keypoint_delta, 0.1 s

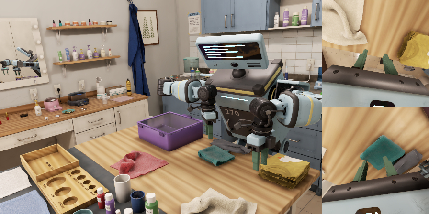R 203 481 1150, 2 100 -4, -4 4 100, 45. L 326 471 821, -1 100 -1, 77 1 64, 44. Base. Camera 619, -2 27 96, 100 7 0

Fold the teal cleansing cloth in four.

R504495481492502509505498509 L500500500500500500500499500
